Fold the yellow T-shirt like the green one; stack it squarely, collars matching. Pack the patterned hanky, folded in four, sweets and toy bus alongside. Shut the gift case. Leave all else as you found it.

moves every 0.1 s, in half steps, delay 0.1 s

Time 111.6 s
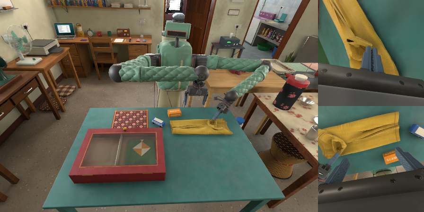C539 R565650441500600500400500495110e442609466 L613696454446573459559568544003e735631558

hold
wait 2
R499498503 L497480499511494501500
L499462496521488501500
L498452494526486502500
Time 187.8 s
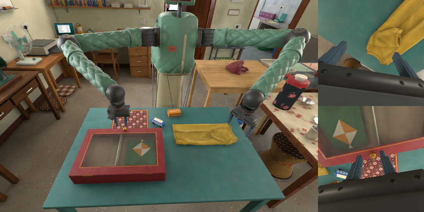C539 R455658399500600502400500495040e369574486 L623660398500600500448500585110e704555483

R500548559
R500530538498500501500
hold
R501496504
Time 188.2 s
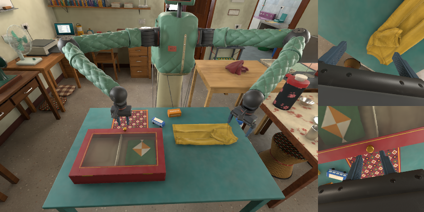C539 R455667408500600500400500495040e365578492 L622660398500600500447500585110e704555483

hold
R501498502
R501512502e511502482
R503526501500500500497e510504480
R502534499
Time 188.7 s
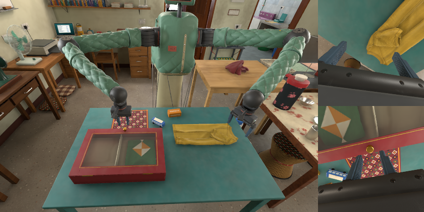C539 R455668408500600500400500495040e365578492 L623660398500600500448500585110e704554482

R502534499499500498500
R502534499
R503532501
R503520501
